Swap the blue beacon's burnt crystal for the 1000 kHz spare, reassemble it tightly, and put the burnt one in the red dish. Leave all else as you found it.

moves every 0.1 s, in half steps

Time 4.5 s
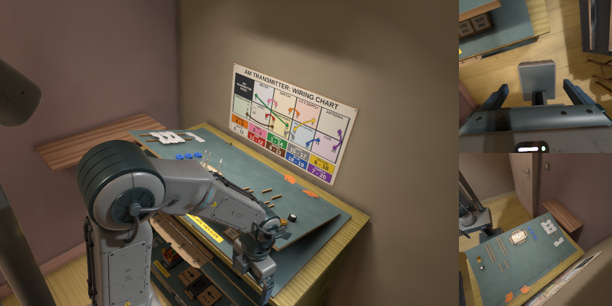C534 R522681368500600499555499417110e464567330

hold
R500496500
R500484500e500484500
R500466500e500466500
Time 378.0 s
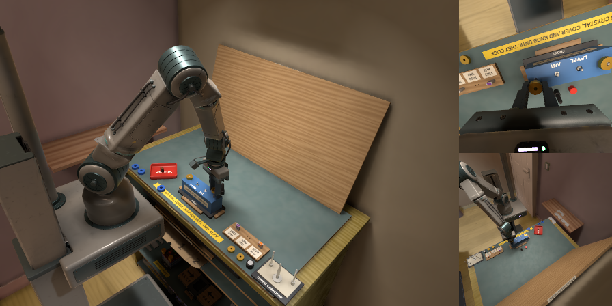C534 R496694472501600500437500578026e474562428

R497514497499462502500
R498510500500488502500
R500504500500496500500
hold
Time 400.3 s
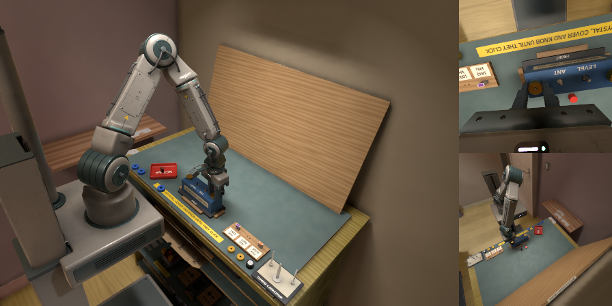C534 R496700471500600500436501577026e448568485

R500498500500514500500e494506510
R500498500502526500500
R500498500500522500500
hold
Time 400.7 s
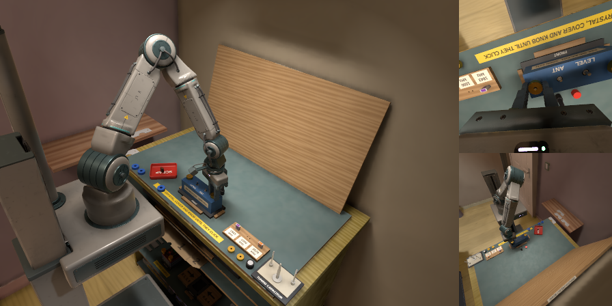C534 R496700471500600500446501584026e447569486

hold
hold
hold
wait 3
R500498500502500500510
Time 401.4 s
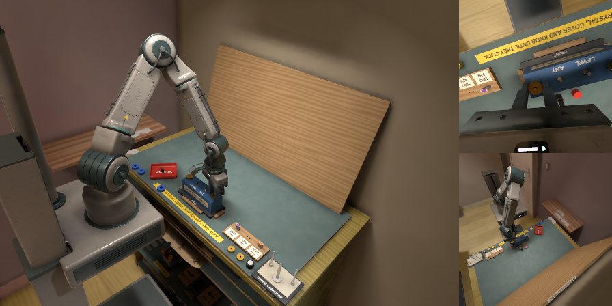C534 R496700471501600499447501585029e447569487

hold
hold
hold
R500500500498476500500
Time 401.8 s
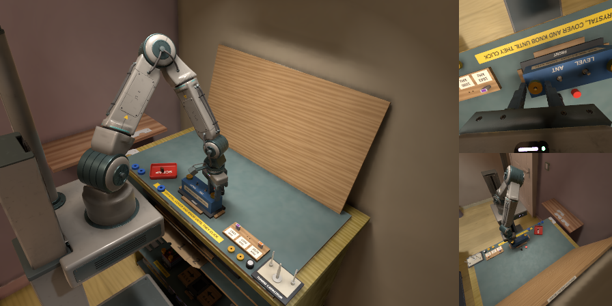C534 R496700471501600500446500584036e447569486

R498498500498436500500
R499498502500404500500
R499498502500394500500
R500500502500392498500
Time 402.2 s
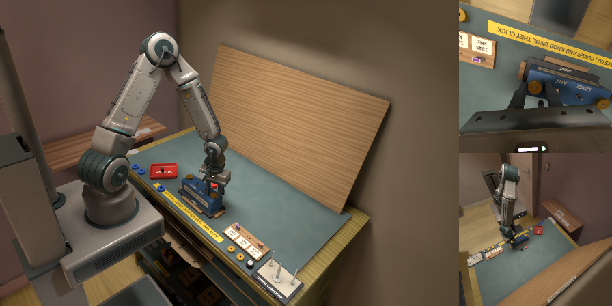C534 R496700471500600500406500533036e450566481

R501500504500392498500
R499498502500414500500
R500498500500456500500
hold
